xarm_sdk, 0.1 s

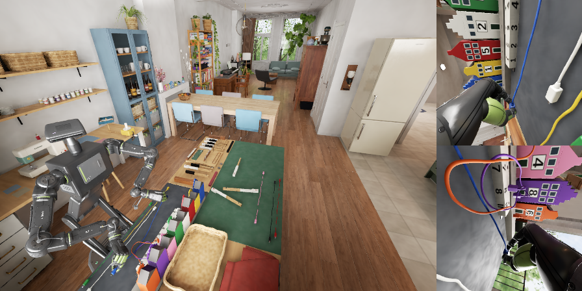R 513 -351 56, 2 -79 -62, 100 1 1, 2, tips 15 35 124, 16 59 126, 6 45 63, -10 43 56, -22 42 51. L 490 154 57, 13 77 -63, -99 17 0, 1, tips 16 -37 124, 16 -60 125, 6 -45 63, -10 -43 56, -22 -42 51. Base. Camera 1186 -653 1077, -27 82 -51, 95 31 -2
right.set_servo_cartesian([513.1, -351.5, 56.1, 178.9, 52.0, 90.0])
right.set_gripper_position(14)
right.move_thumb(15.0, 35.3, 124.2)
right.move_index(15.6, 58.9, 126.0)
right.move_middle(6.5, 45.0, 62.6)
right.move_ring(-10.2, 42.6, 56.2)
right.move_little(-22.1, 42.0, 51.1)
left.set_servo_cartesian([490.1, 154.2, 56.6, 179.8, 50.9, -99.9])
left.set_gripper_position(7)
left.move_thumb(15.6, -36.7, 123.7)
left.move_index(15.9, -59.7, 125.4)
left.move_middle(6.3, -45.3, 62.7)
left.move_ring(-10.1, -43.1, 55.7)
left.move_little(-22.0, -42.1, 50.9)
base.move(0.0, 0.0, 0.0)

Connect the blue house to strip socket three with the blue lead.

right.set_servo_cartesian([474.0, -344.2, 64.5, 177.4, 50.7, 87.8])
right.set_gripper_position(0)
right.move_thumb(17.0, 44.3, 121.2)
right.move_index(17.2, 49.6, 122.9)
right.move_middle(6.4, 45.0, 63.5)
right.move_ring(-10.6, 43.3, 55.8)
right.move_little(-21.0, 41.7, 51.9)
left.set_servo_cartesian([458.5, 155.1, 65.5, 180.8, 49.3, -98.6])
left.set_gripper_position(0)
left.move_thumb(17.6, -51.7, 118.7)
left.move_index(18.9, -43.7, 120.4)
left.move_middle(6.3, -45.5, 62.8)
left.move_ring(-10.2, -43.4, 55.4)
left.move_little(-21.6, -42.1, 51.1)
base.move(0.0, -0.1, 0.0)
